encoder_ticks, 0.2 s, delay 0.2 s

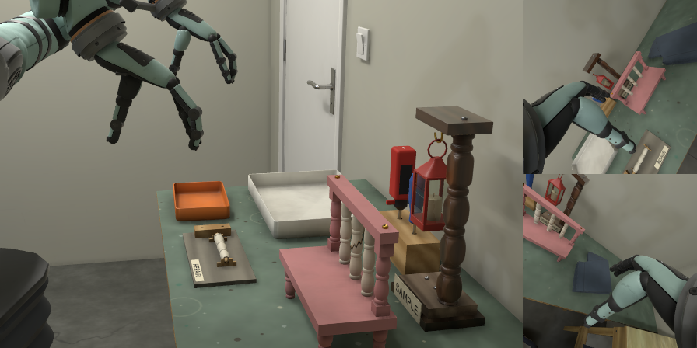R joints 145 35 -104 120 116 -74 132, 341 33 1216, 0 0 -100, 100 0 0, 81, tips 13 -10 103, 18 89 104, 3 90 105. L joints -34 88 65 130 121 -96 61, 312 399 1227, 0 0 -100, -100 0 0, 81, tips 13 10 103, 18 -89 104, 3 -89 105. Torso joints 342. Base. Camera 582 -729 1415, -14 94 -30, 99 15 0
3701,2451,870,3418,3367,1210,3550,81,13,-10,103,18,89,104,3,90,105,1662,3050,2784,3526,3421,956,2740,81,13,10,103,18,-89,104,3,-89,105,342,0,0,2048

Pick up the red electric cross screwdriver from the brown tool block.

3703,2447,871,3414,3371,1208,3549,81,13,-10,103,18,89,104,3,90,105,1663,3048,2783,3524,3422,956,2736,81,13,10,103,18,-89,104,3,-89,105,342,-5,65,2025
